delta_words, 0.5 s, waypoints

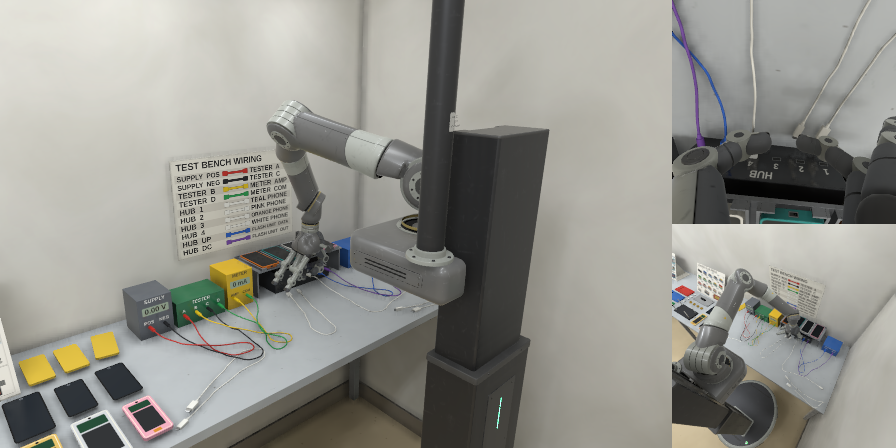R -89 663 1520, -4 100 6, -68 2 -73, 29, tips 0 -27 158, 30 124 157, 0 25 160, -30 125 157. Base. Camera 721, 0 30 96, 100 -1 0

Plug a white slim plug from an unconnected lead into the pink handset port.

R left 25 down 7 near 25 tipnear 4 cw 5 tipright 1 close 1t500500500i500500500m500500500r500499501 B500500500
